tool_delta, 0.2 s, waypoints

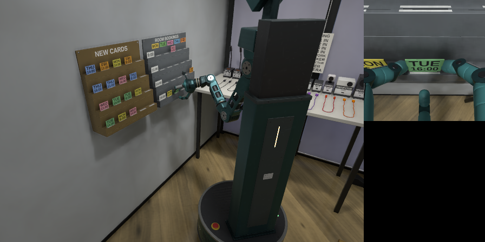R -30 523 1422, -69 57 45, 72 41 56, 55, tips 0 -36 152, 32 19 152, -30 17 152. Base. Camera 1367, 0 46 89, 100 1 0

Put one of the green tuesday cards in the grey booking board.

R495502488499501501502t500499500i501501500m499501500 B500500500
